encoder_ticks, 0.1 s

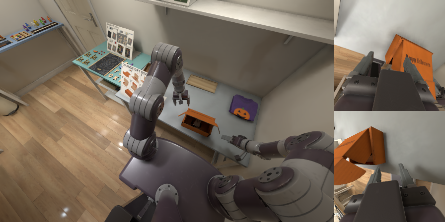R joints 27 13 70 83 76 37 -102, 390 -209 121, 29 50 -81, 15 -86 -48, 51. L joints 3 35 16 102 -154 -26 172, 463 167 179, 6 -19 -98, 31 -93 20, 86. Torso joints 799. Base. Camera 2 32 859, 44 25 -86, 49 -87 0
2350,2200,2850,2993,2908,2467,883,51,2084,2445,2231,3212,300,1748,4000,86,799,0,0,2048

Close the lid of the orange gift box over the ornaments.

2356,2213,2847,2987,2896,2465,883,60,2031,2449,2241,3217,335,1776,4016,94,799,0,0,2048
